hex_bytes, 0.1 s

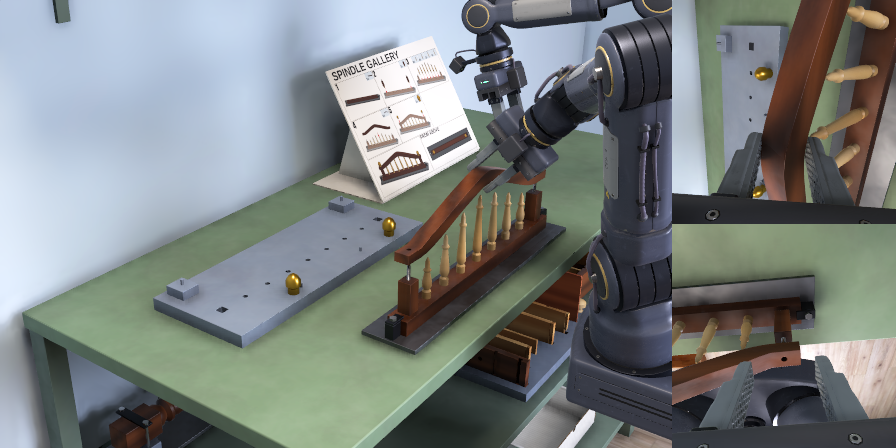R 330 520 1560, 28 94 -21, 60 0 80, 50. L 242 529 1351, -55 74 40, 58 68 -46, 35. Base. Camera 725, 0 42 91, 100 1 0

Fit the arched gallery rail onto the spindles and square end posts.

8008008008008008008CC7FE80E80F800800800FFE800800800
